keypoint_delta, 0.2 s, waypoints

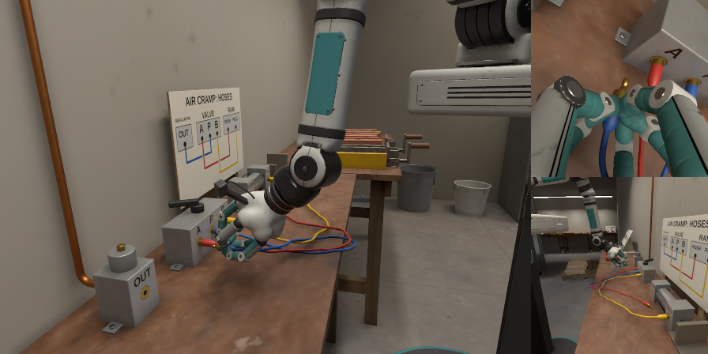R -88 309 623, -66 69 30, 58 23 78, 5, tips 0 -10 139, 7 -3 137, 5 7 138, -3 13 141, -12 -11 141. Base. Camera 380, -1 27 96, 100 4 0

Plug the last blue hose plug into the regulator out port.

R490501458494498488503502503t500516488i477508479m485478477r515471472l529520471 B500500500
